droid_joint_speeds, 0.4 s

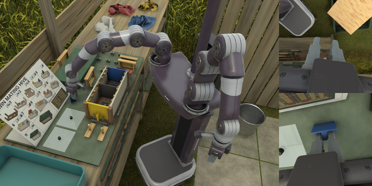R joints 14 66 18 53 -4 38 29, 576 -331 62, 7 -7 -100, -64 -77 1, 13. L joints 72 1 20 129 -1 30 57, 139 438 270, -1 1 -100, 78 63 0, 24. Torso joints 872. Base. Camera 639 719 1151, -31 -61 -73, -91 42 3

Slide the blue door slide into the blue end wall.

[0.00, -0.10, 0.01, 0.06, 0.00, 0.02, -0.01, 1.00, 0.00, 0.00, 0.00, 0.00, 0.00, 0.00, -0.01, 0.74, 0.000, 0.000, 0.000, 0.000]
